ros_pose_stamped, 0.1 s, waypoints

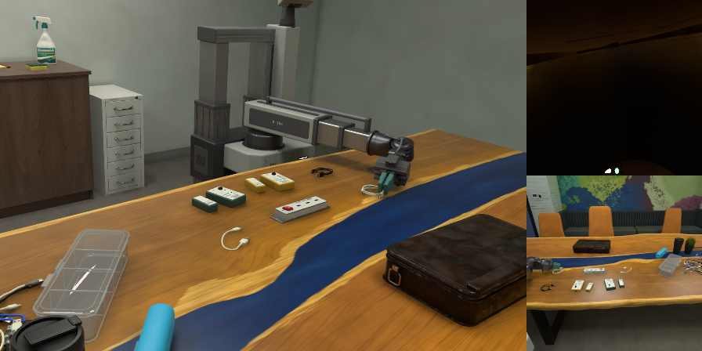R 652 -78 30, 31 -87 -38, 94 34 0, 6. Base. Camera 1457 -1308 545, -69 64 -33, 67 74 6
pose: {position: {x: 0.6517, y: -0.0781, z: 0.0298}, orientation: {x: 0.478, y: 0.679, z: -0.323, w: 0.455}}
gripper: {position: 0.0063}
base: {forward: 0.0000, left: 0.0000, turn_left: 0.000}

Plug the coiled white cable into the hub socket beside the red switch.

pose: {position: {x: 0.6517, y: -0.0781, z: 0.0318}, orientation: {x: 0.478, y: 0.676, z: -0.323, w: 0.458}}
gripper: {position: 0.0002}
base: {forward: 0.0001, left: 0.0003, turn_left: 0.000}
